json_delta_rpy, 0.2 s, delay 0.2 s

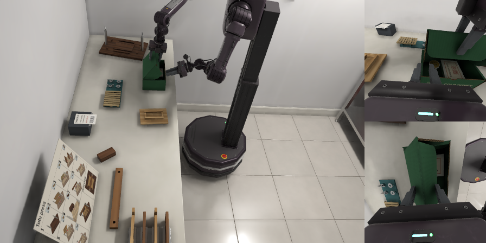R 526 62 971, 14 3 -99, -97 -21 -15, 49. L 425 144 939, 90 18 -39, 20 -98 0, 20. Base. Camera 243 1749 2180, 2 -70 -72, -99 -13 10

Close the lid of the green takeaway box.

{"right": {"position": {"x": -9.3, "y": -2.5, "z": -12.1}, "rotation": {"roll": 1.7, "pitch": -7.7, "yaw": -0.1}, "grip": 0.44}, "left": {"position": {"x": -11.6, "y": 23.8, "z": 5.6}, "rotation": {"roll": -5.8, "pitch": -0.4, "yaw": 2.5}, "grip": 0.27}}
